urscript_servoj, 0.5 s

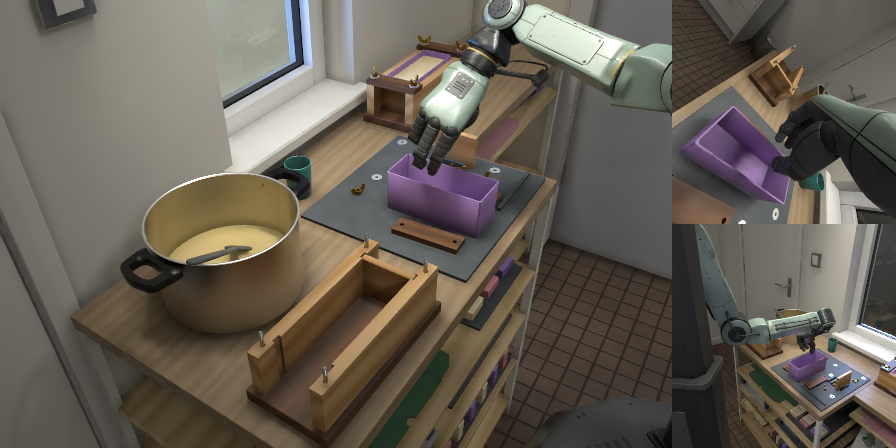R joints 68 11 85 42 -92 -112, 386 -385 133, 23 -23 -95, 76 65 2, 24, tips 19 34 148, 31 77 150, 8 77 150, -14 48 80. Torso joints 802. Base. Camera 757 498 703, -17 -78 -60, -97 24 -4
servoj([1.1850, 0.1994, 1.4779, 0.7341, -1.6060, -1.9475])
rq_move(202)
set_thumb([0.019, 0.034, 0.148])
set_index([0.031, 0.077, 0.150])
set_middle([0.008, 0.077, 0.150])
set_ring([-0.014, 0.048, 0.080])
set_torso([0.802])
set_base([0.000, 0.000, 0.0000])

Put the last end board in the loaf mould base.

servoj([1.3863, 0.3751, 1.2172, 0.7453, -1.6352, -2.1971])
rq_move(203)
set_middle([0.008, 0.078, 0.150])
set_base([0.000, 0.000, 0.0002])
